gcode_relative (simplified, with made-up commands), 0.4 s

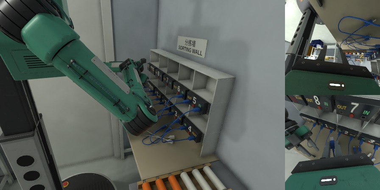R 527 97 259, 63 35 -69, 49 -87 1, 15. L 478 200 171, -39 -59 -71, 83 -55 0, 38. Base. Camera 190 -742 605, 32 85 -42, 94 -35 1

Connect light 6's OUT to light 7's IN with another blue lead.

T1 G91 G1 X-21.2 Y9.0 Z75.0 A3.2 B-5.4 C14.8 S0.0
T2 G91 G1 X-2.7 Y1.6 Z0.1 A-5.2 B3.2 C8.4 S37.8
